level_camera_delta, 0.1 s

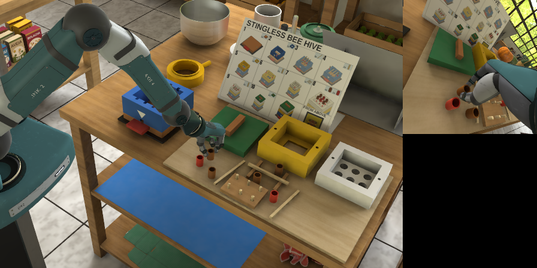R 68 993 1059, 5 100 2, 90 -6 44, 10, tips 15 28 124, 15 60 126, 6 45 63. Base. Camera 1053, 2 66 75, 100 -4 0

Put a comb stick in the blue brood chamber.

R471500504500497500490t501509498i501492498m500500500 B500500500
